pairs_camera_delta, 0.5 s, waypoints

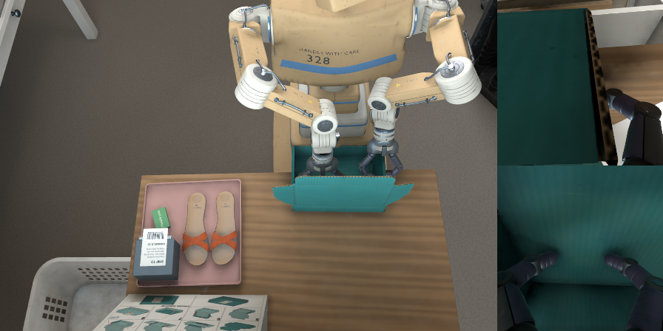R 231 69 1498, 10 64 76, 99 -1 -12, 58, tips 0 -36 136, 0 38 137. L 413 43 1484, 6 87 49, 99 0 -13, 24, tips 0 17 127, 0 -23 130. Base. Camera 2155, -11 -42 -90

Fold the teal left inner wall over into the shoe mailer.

R: position x=+1 y=+3 z=+8 rotation rx=+0.2 ry=+0.1 rz=-0.1 grip=-1 thumb thumb_x=+0 thumb_y=-1 thumb_z=+1 index index_x=+0 index_y=-1 index_z=+1 | L: position x=+3 y=+1 z=-1 rotation rx=+0.2 ry=+0.2 rz=-0.1 grip=-16 thumb thumb_x=+0 thumb_y=-7 thumb_z=-2 index index_x=+0 index_y=+21 index_z=-11 | base forward=+0 left=+0 turn_left=+0.0
